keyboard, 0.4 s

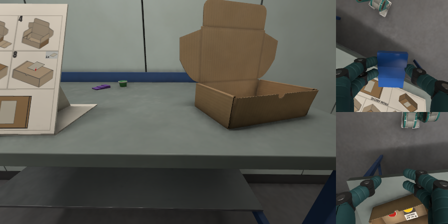R 250 -29 101, 0 100 1, -100 0 6, 36, tips 0 -27 146, 12 26 146, -12 26 147. L -335 -57 61, 0 100 0, -90 0 -44, 43, tips 0 30 145, 12 -30 146, -12 -30 146. Base. Head 4 22. Camera 154, 0 38 93, 100 0 0

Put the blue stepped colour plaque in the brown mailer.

R> x1 L> x15 B 9 -70 3.2
